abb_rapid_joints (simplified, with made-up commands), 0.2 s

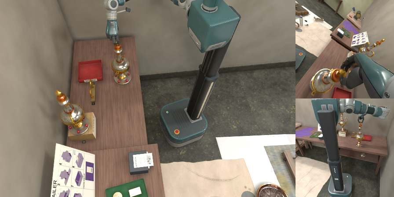R joints 35 72 -37 98 106 -70 -57, 472 -306 1130, 0 0 -100, 34 94 -1, 22, tips 13 26 124, 24 63 126, 7 63 125, -10 40 59, -21 40 54. Torso joints 906. Base. Camera 669 760 2165, -19 -48 -86, -93 36 0
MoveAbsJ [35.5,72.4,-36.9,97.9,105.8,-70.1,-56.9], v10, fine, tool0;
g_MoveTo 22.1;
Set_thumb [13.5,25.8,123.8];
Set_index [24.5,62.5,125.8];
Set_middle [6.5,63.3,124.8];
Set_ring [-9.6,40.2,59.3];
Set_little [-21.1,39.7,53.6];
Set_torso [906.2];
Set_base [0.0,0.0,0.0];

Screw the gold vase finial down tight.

MoveAbsJ [29.5,80.5,-37.3,108.0,96.1,-51.7,-28.4], v300, fine, tool0;
g_MoveTo 6.9;
Set_thumb [17.7,45.2,118.0];
Set_index [22.4,50.2,121.5];
Set_middle [6.1,53.4,120.8];
Set_ring [-9.6,40.7,57.6];
Set_little [-21.0,40.6,52.0];
Set_base [-0.1,-0.1,0.0];
